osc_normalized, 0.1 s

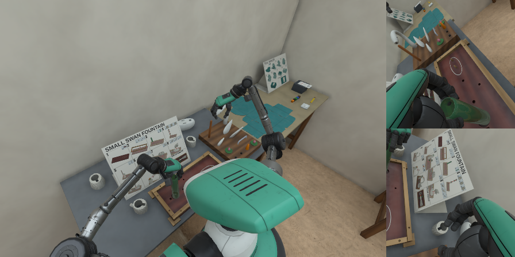R 459 -398 274, -1 0 -100, 65 76 -1, 31, tips 15 23 125, 23 69 125, 6 70 125, -10 40 66, -22 39 60. L 392 -25 136, 0 0 -100, 2 100 0, 26, tips 16 -23 125, 24 -64 125, 6 -64 126, -10 -42 58, -21 -40 53. Base. Camera 4 259 889, 52 -52 -67, -68 -73 4

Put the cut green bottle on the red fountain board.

[0.000, 0.000, 0.000, 0.000, 0.000, 0.000, 0.35, 0.000, 0.000, 0.000, 0.000, 0.000, 0.000, 0.000, 0.000, 0.000, 0.000, 0.000, 0.000, 0.000, 0.000, 0.000, -0.001, -0.005, -0.003, 0.000, -0.019, 0.000, 0.76, 0.000, 0.000, 0.000, 0.000, 0.000, 0.000, 0.000, 0.000, 0.000, 0.000, 0.000, 0.000, 0.000, 0.000, 0.000, 0.000, 0.000, 0.000]
